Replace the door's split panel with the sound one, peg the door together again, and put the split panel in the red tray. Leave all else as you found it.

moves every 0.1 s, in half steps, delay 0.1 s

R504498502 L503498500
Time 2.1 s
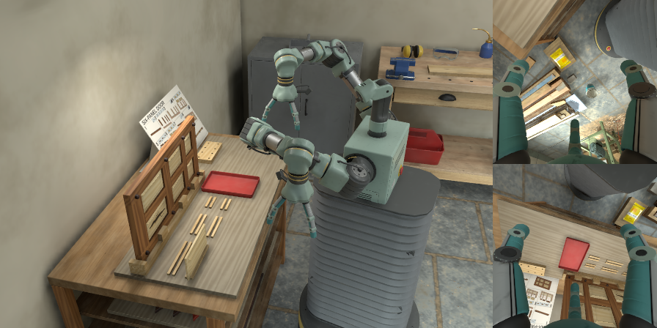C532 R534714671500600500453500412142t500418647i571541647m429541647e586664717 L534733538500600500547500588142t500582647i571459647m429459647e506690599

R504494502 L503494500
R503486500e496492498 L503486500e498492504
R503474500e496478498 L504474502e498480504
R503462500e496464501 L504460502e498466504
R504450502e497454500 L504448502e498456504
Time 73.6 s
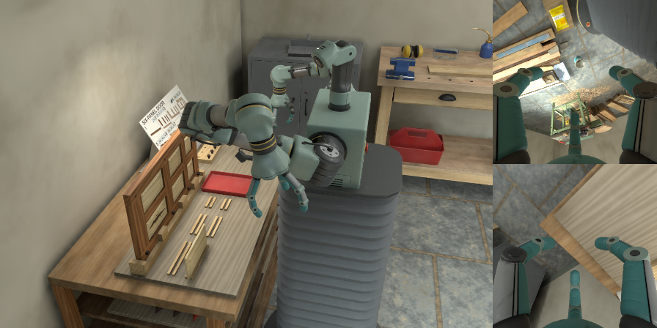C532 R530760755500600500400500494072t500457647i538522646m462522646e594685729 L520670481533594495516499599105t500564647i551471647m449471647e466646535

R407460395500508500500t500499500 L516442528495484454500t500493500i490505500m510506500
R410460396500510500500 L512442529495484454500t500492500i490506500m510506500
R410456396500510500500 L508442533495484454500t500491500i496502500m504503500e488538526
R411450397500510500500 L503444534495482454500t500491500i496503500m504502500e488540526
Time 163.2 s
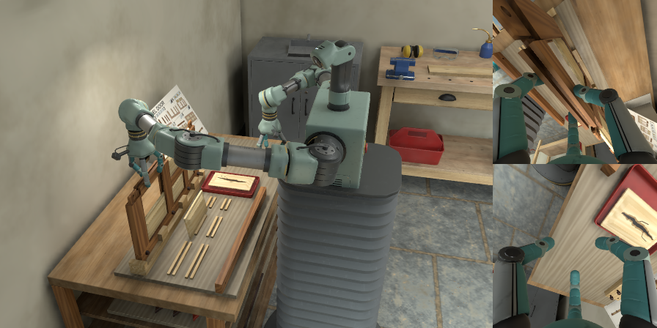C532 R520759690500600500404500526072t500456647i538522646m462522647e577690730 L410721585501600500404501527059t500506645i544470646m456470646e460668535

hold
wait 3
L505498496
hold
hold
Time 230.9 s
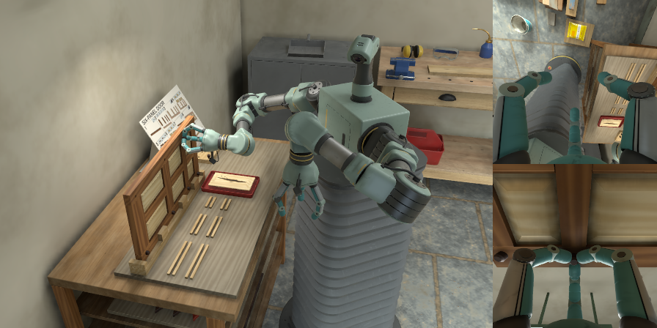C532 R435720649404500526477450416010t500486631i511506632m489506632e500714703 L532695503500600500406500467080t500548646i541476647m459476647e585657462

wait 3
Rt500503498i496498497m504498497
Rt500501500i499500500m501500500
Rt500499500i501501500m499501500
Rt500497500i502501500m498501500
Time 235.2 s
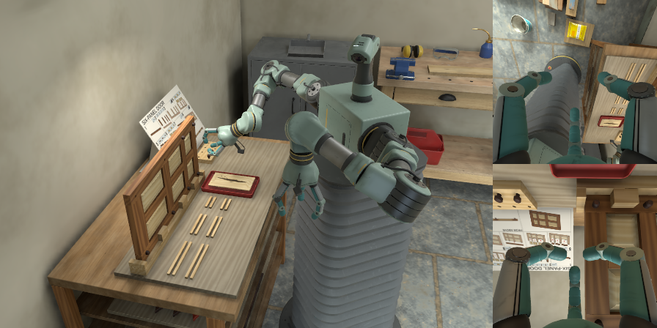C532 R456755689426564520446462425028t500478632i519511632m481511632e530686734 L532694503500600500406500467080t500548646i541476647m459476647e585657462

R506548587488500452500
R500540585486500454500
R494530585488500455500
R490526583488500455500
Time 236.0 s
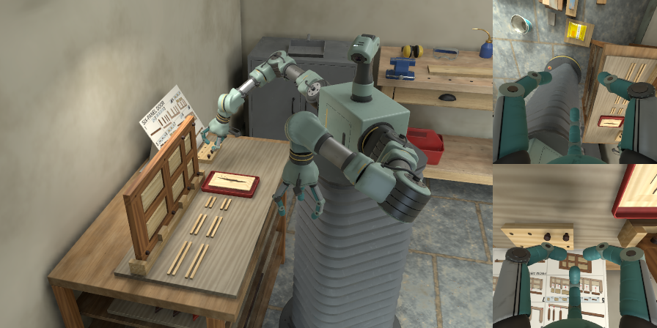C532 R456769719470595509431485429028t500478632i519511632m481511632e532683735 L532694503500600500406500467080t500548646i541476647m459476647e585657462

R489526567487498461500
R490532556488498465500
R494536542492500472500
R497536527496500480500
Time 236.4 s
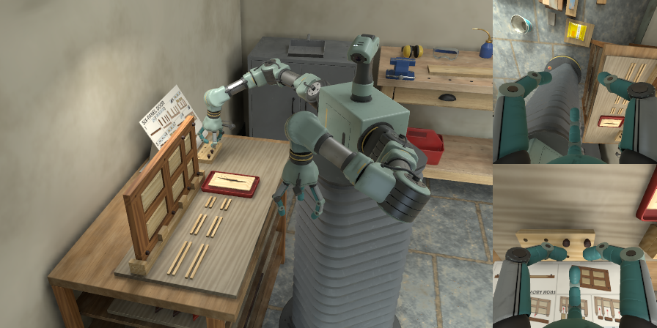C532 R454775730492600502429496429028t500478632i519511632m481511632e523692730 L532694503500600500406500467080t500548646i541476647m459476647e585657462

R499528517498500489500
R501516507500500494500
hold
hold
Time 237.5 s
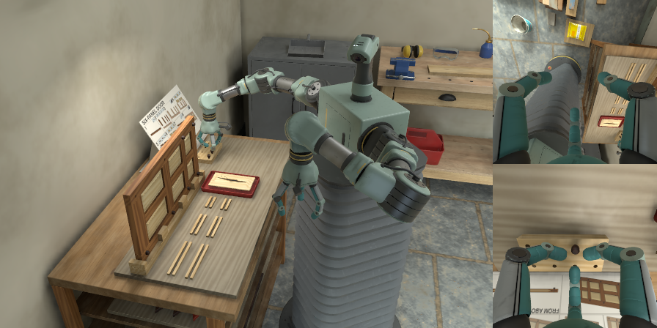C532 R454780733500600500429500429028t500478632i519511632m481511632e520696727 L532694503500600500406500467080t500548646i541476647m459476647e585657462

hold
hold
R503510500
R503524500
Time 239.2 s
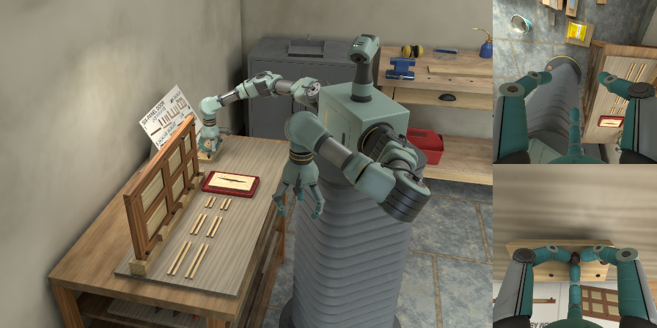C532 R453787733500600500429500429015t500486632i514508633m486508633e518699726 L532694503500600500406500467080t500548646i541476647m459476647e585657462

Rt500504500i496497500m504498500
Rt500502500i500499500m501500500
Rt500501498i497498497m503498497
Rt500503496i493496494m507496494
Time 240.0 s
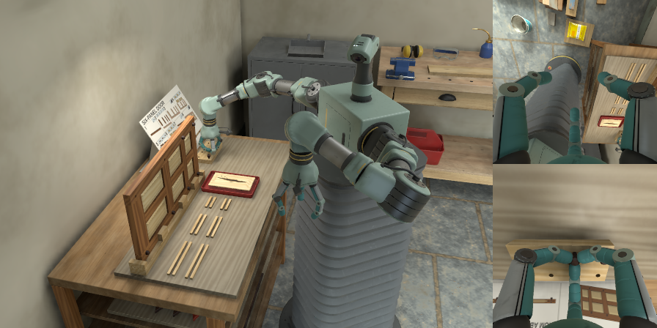C532 R453787733500600500429500429010t500487631i511506631m489506632e518699726 L532694503500600500406500467080t500548646i541476647m459476647e585657462

R503468500
R503462500
R503456495500500503500
R507448486502500509500
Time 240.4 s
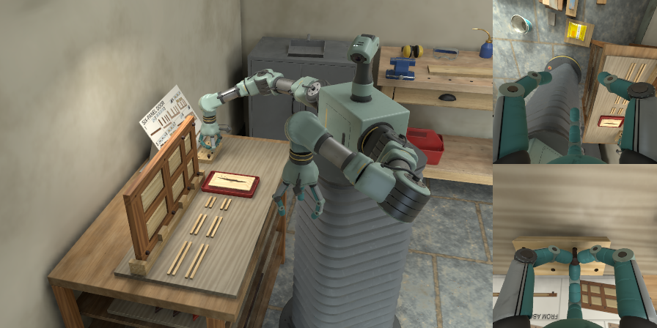C532 R453781733499600500429500429010t500487631i511506631m489506632e520697727 L532694503500600500406500467080t500548646i541476647m459476647e585657462

R511444472504500517500
R515446453508500528500
R518452435510500536500
R518460423510500542500
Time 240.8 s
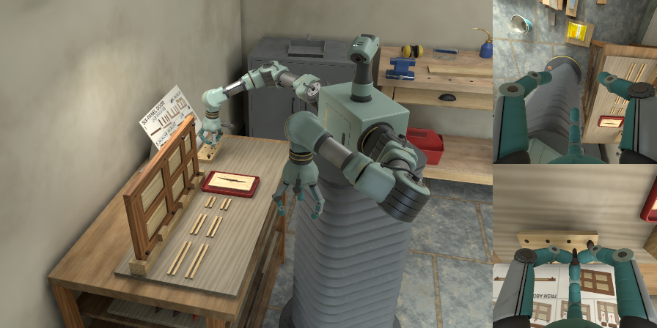C532 R454773726486599505429494429010t500487631i511506631m489506632e528688733 L532694503500600500406500467080t500548646i541476647m459476647e585657462

R519464418510500545500
R518468413510500545500
R519468412510500545500
R518470411510498545500
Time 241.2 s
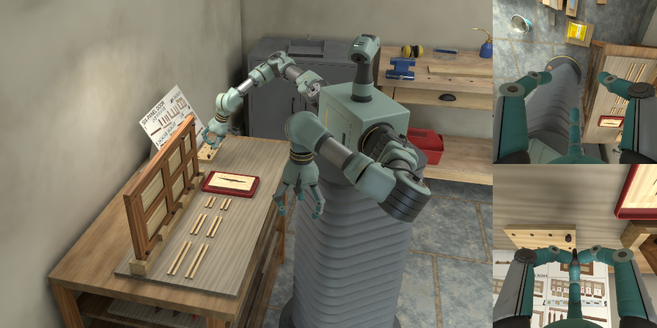C532 R456767713462592512433481428010t500487631i511506631m489506632e534681736 L532694503500600500406500467080t500548646i541476647m459476647e585657462

R514466409509498547500
R508464403509500547500
R501456394509500547500
R490450384510500545500
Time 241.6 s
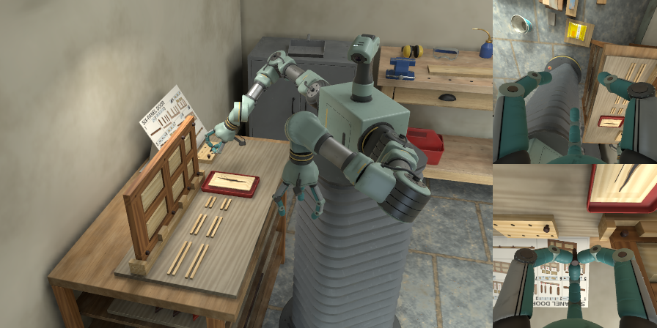C532 R457762697439577517440469426010t500487631i511506631m489506632e532683735 L532694503500600500406500467080t500548646i541476647m459476647e585657462

R482446381508500540500e433578460
R475444379509500537500e420582447
R472442379509500535500
R472442379509500532500
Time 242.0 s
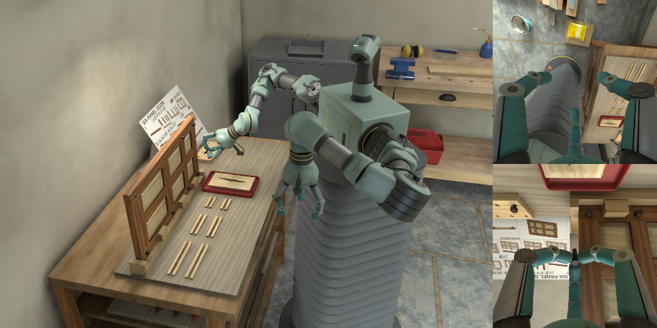C532 R453753677424561520448460424010t500487631i511506631m489506632e521696728 L532695503500600500406500467080t500548646i541476647m459476647e584657462

R472444379509500532500
R472444379509500532500
R470444380509500532500
R470444380508502533500
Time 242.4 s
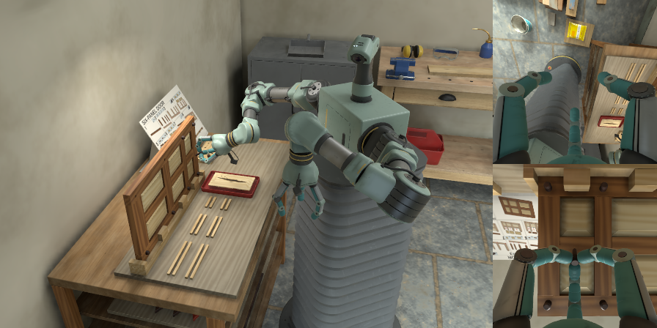C532 R447743656414546523456456422010t500487631i511506631m489506632e506711712 L532695503500600500406500467080t500548646i541476647m459476647e585657462

R472444382508502533500
R473444380508500533500e446564370
R473444380509500532500e450548372
R473444380509500532500e453532372
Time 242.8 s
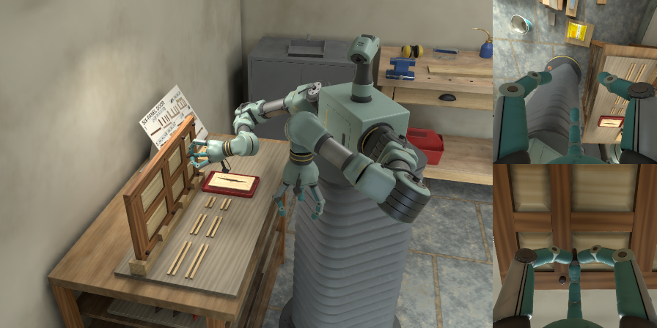C532 R441734636407528525464452420010t500487631i511506631m489506632e496723691 L532695503500600500406500467080t500548646i541476647m459476647e585657462

R473446383509500532500e455516375
R473448389508500530500
R472448403506500529500
R472452421505500524500
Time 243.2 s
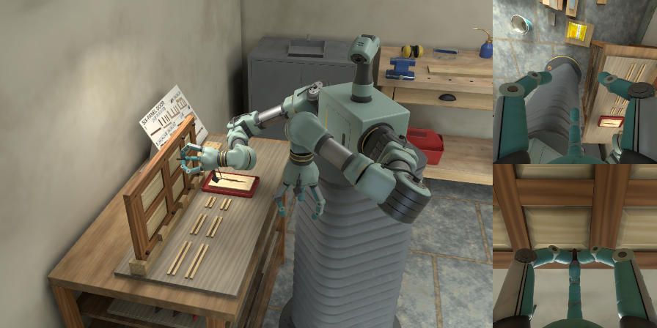C532 R435725617404510527472450418010t500487631i511506631m489506632e490725671 L532695503500600500406500467080t500548646i541476647m459476647e585657462

R476458444504498517500
R479466463503498513500
R486476481502498509500
R494486490
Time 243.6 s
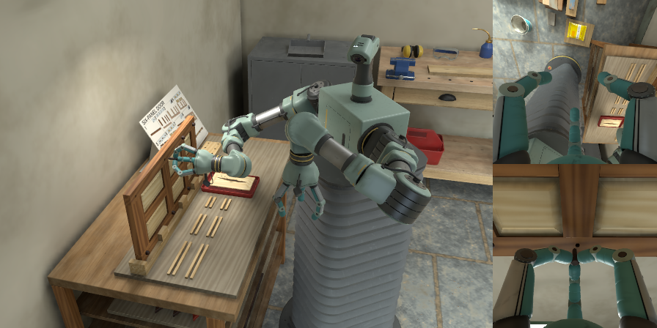C532 R431719608404501526477450417010t500487631i511506631m489506632e486722663 L532695503500600500406500467080t500548646i541476647m459476647e585657462

hold
R501496502
hold
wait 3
R502498506
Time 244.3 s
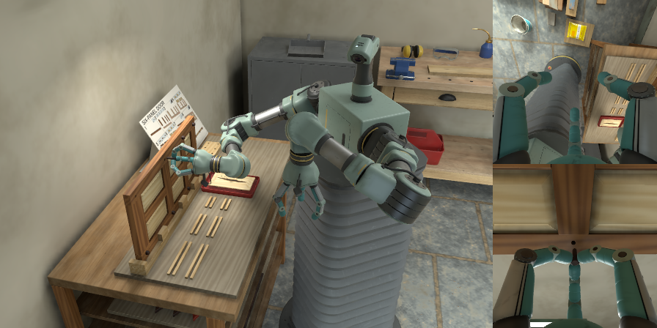C532 R431718608403500526478450416010t500487631i511506631m489506632e486721663 L532695503500600500406500467080t500548646i541476647m459476647e585657462

R504498507
hold
hold
R501498504
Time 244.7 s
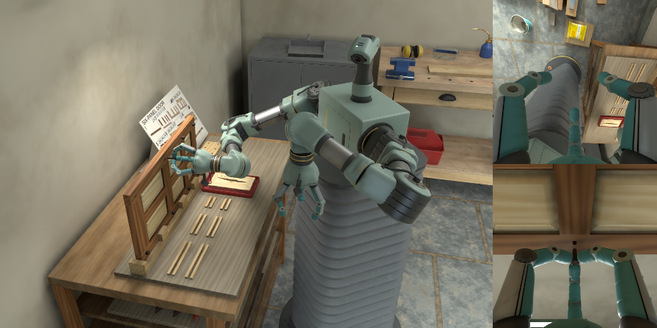C532 R431718608403500526478450416010t500487631i511506631m489506632e486721663 L532695503500600500406500467080t500548646i541476647m459476647e585657462

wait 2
R501500502
R498502501500500503500
R495506504
R494508505501498504500
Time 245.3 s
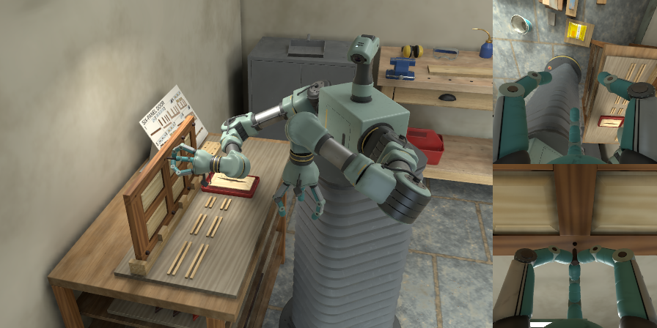C532 R430719608403499526478450416010t500487631i511506631m489506632e486721663 L532695503500600500406500467080t500548646i541476647m459476647e585657462

R492508507501498504500
R491506505e493482504
R490502506t500504498i493495495m508496495
R490498506
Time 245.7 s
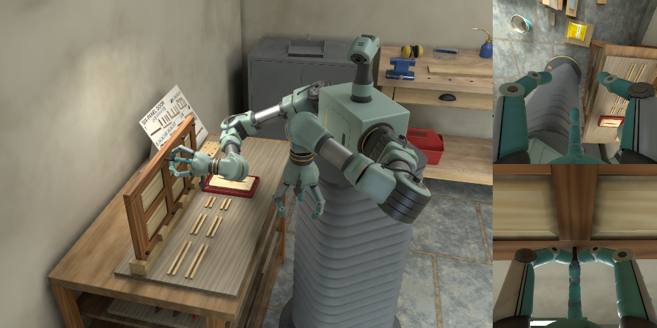C532 R428720609403497525480450416010t500487631i511506631m489506632e485719664 L532695503500600500406500467080t500548646i541476647m459476647e585657462

R488498508
R487498506
R487498506
R488498505
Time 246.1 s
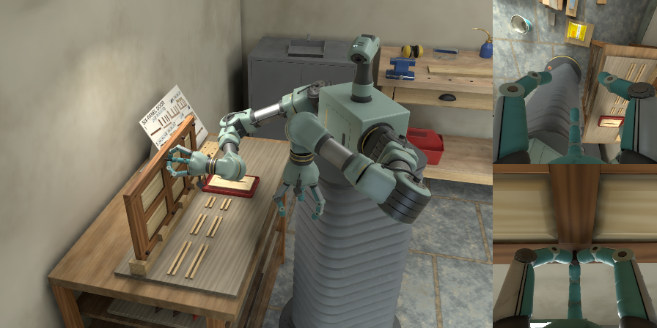C532 R426721610403497525480450416010t500487632i512506631m489506632e484717665 L532695503500600500406500467080t500548646i541476647m459476647e585657462

R490498506
R488496508
R490496506
hold
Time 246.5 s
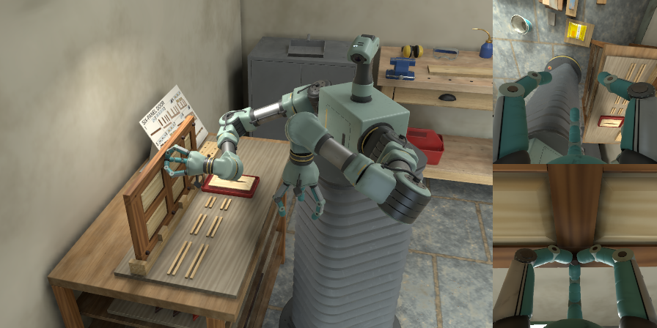C532 R424721610403497525480450416010t500487632i512506631m489506632e484716665 L532695503500600500406500467080t500548646i541476647m459476647e585657462

hold
hold
Ri493497496m506497496
Rt500502499i497499498m503499498
Rt500499500i501500500m499500500
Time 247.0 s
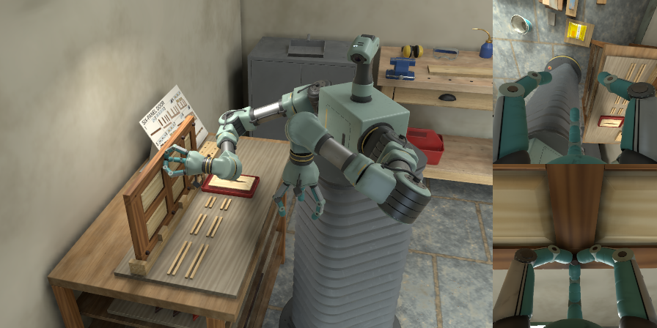C532 R423720610403497525480450416010t500487632i512506632m489506632e484715666 L532695503500600500406500467080t500548646i541476647m459476647e585657462

Rt500498500i502501500m499501500
Rt500497500i503501500m498501500
Rt500496500i503502500m497502500
Rt500493500i505503500m494504500
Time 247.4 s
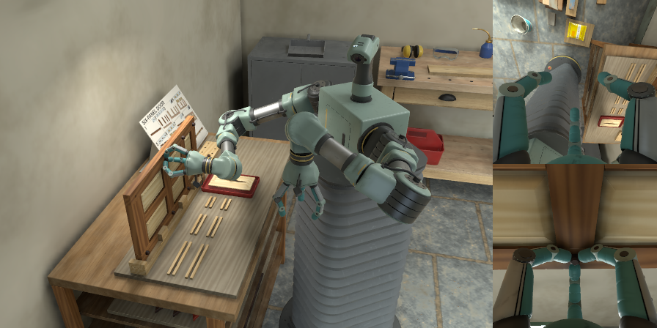C532 R423720610403497525480450416015t500484632i514507632m487507632e484715666 L532695503500600500406500467080t500548646i541476647m459476647e585657462

Ri504503500
Ri503503501
Rt500499501m498501501
hold
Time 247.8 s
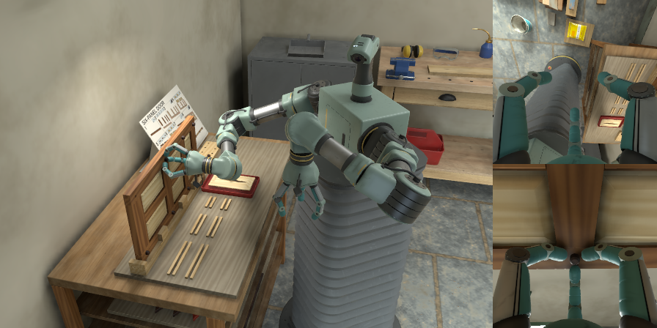C532 R423720610403497525480450416027t500478632i518511633m481511632e484715666 L532695503500600500406500467080t500548646i541476647m459476647e585657462

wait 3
R504498502
R516500500500502497500
R530504495499502496500
R532516494499502496500
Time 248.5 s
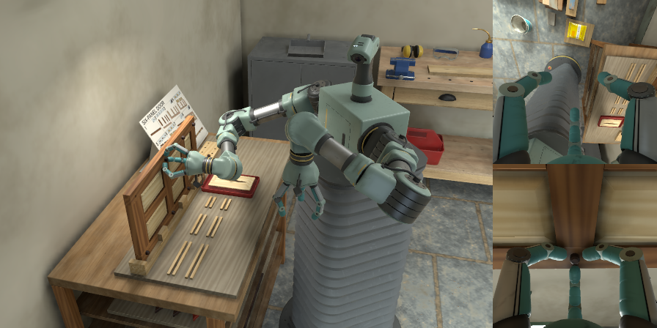C532 R424721610403498526479450416028t500478633i518511633m481511633e484717665 L532695503500600500406500467080t500548646i541476647m459476647e585657462

R523528496499502496500e508522488
R508530501
R498522504
R491512505
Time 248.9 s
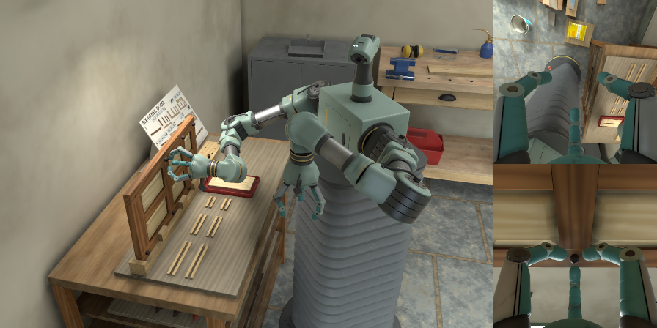C532 R428725609404500526477450416028t500478633i518511633m481511633e486720664 L532695503500600500406500467080t500548646i541476647m459476647e585657462

R487504506
R490500506
R497498505
R514496501
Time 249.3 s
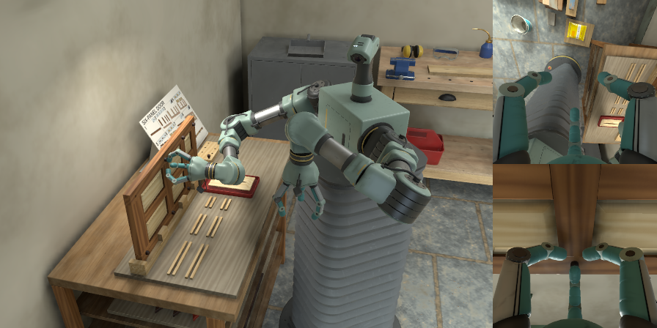C532 R426727610404500527477450416028t500478633i518511633m481511633e485719664 L532695503500600500406500467080t500548646i541476647m459476647e585657462

R533492498
R548488516498500494500
R555486545495500485500e520524541
R552500582493500477500e527518574
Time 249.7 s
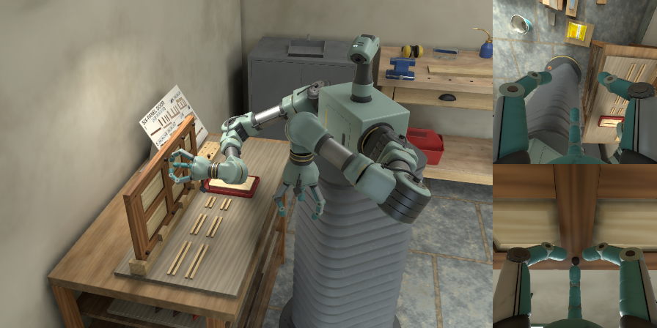C532 R431726610404502526476450417028t500478633i518511633m481511633e488724666 L532695503500600500406500467080t500548646i541476647m459476647e585657462

R546520605492500472500e533508599
R540538619492500470500e537498613
R536548625492500470500e539482622
R535550626491500468500e543466626
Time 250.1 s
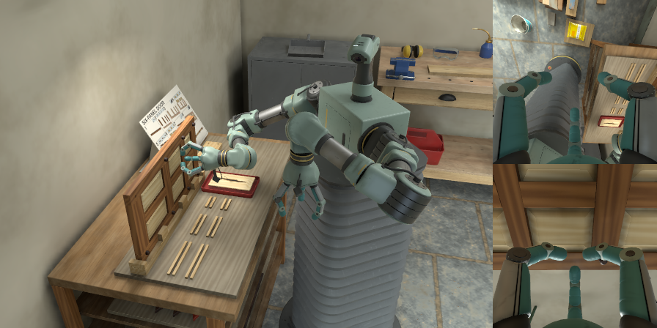C532 R438730627405519525468451419028t500478633i518511633m481511633e494724685 L532695503500600500406500467080t500548646i541476647m459476647e585657462

R535550626491502468500e546450627
R534550624492502467500e549434624
R534550624492502467500
R534550624492500467500
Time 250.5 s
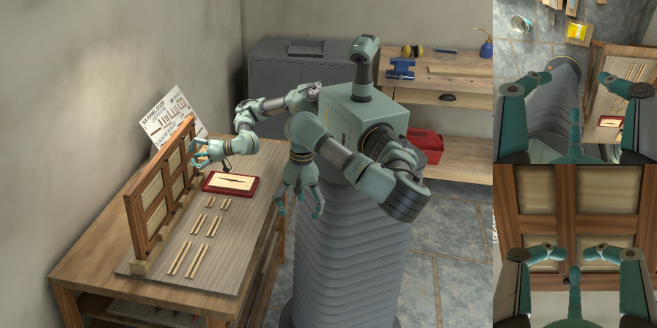C532 R444740648411538524459454421028t500478633i518511633m481511633e503714707 L532694503500600500406500467080t500548646i541476647m459476647e585657462

R535550623491500468500
R535550623491500468500
R535550623491500468500
R534550624491500468500
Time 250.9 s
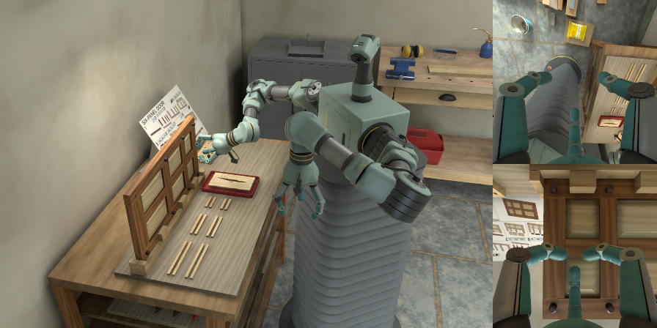C532 R450749669419555522451458424028t500478633i518511633m481511633e517700724 L532694503500600500406500467080t500548646i541476647m459476647e585657462

R534550624491500468500
R527550620491500463500
R519548613490500458500
R507542600488500455500
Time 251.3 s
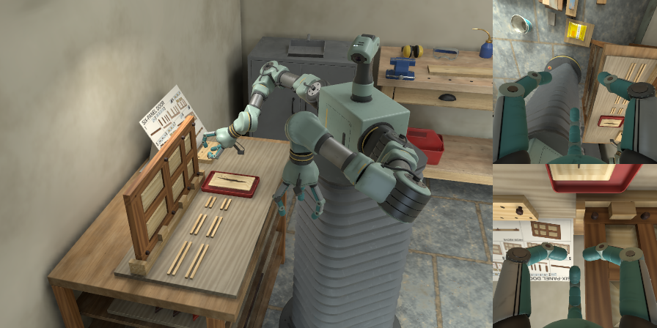C532 R456759690432571519443465426028t500478633i518511633m481511633e530686734 L532694503500600500406500467080t500548646i541476647m459476647e585657462

R498536586486500454500
R489528573486500454500
R484526564486500454500
R481524561488500455500
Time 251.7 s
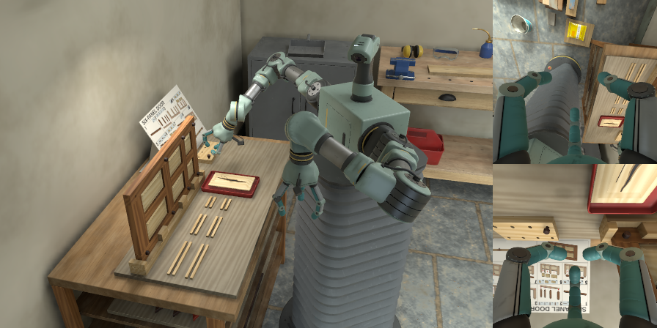C532 R456766705454587514435477428028t500478633i518511633m481511633e533683735 L532695503500600500406500467080t500548646i541476647m459476647e585657462

R480526557488500455500
R482526555488498455500
R484526551486498456500
R485530544487498461500
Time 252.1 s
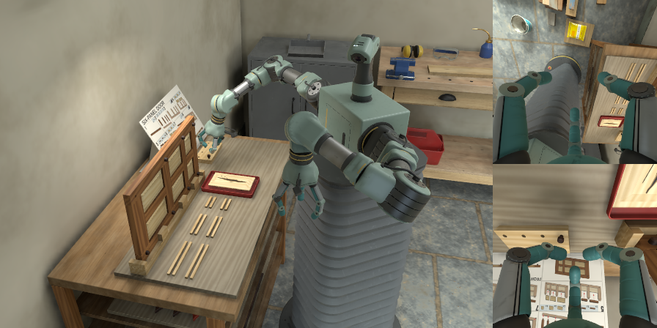C532 R453771715478597507430489429028t500478633i518511633m481511633e526688732 L532695503500600500406500467080t500548646i541476647m459476647e585657462

R487534537490500467500
R491536526493500474500
R496534520496500483500
R498524510
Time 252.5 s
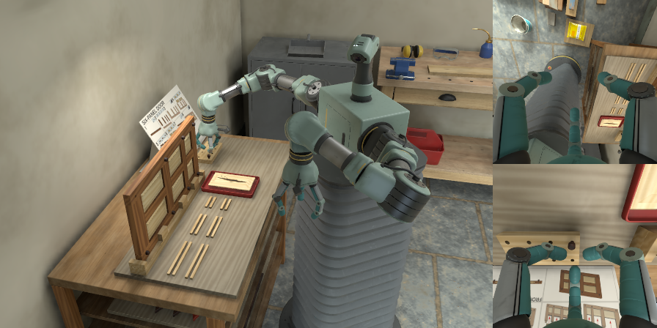C532 R451778721497600500429498430028t500478633i518511633m481511633e519695727 L531694503500600500406500467080t500548646i541476647m459476647e585657462

R501512504499500496500
R503502503502500499500
R503498500
hold
